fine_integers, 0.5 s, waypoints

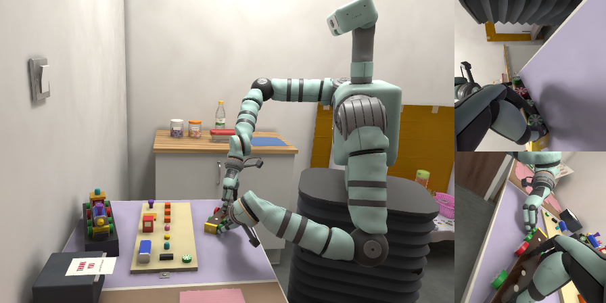R 392 112 38, 0 0 -100, 12 99 0, 58, tips 13 -11 103, 13 82 106, 6 36 62. L 378 243 18, 70 -13 -71, 15 99 -3, 12, tips 14 -21 105, 13 -55 105, 5 -36 56. Base. Camera 144 1145 517, 24 -93 -27, -96 -26 5
39172,11157,3810,1954,31344,64,5769,1260,-1105,10303,1311,8230,10561,564,3619,6208,37773,24250,1785,1570,23516,-1084,1202,1382,-2119,10469,1307,-5518,10548,539,-3645,5622,0,0,0

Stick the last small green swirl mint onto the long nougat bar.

39062,10994,3181,1960,31358,-357,5368,1261,-1119,10331,1394,7508,10660,563,3703,6138,36604,24672,2920,1512,23527,-1073,1867,1271,-1740,10468,1307,-6080,10552,538,-3640,6082,9,-5,0
